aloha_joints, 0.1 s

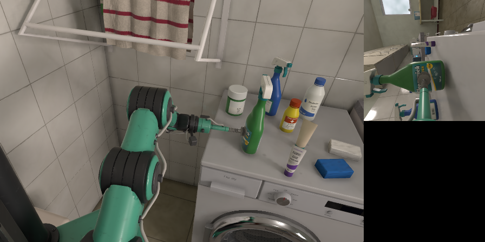R joints -51 61 -5 80 91 -83 -134, 611 266 925, 82 -57 -9, -8 4 -100, 0. Torso joints 581. Camera 59 -194 1450, 43 69 -58, 86 -50 4
[-0.896, 1.065, -0.082, 1.403, 1.587, -1.455, -2.339, 0.00, 0.581]

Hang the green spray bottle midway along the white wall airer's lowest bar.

[-0.897, 0.906, -0.026, 1.622, 1.450, -1.371, -2.210, 0.00, 0.581]
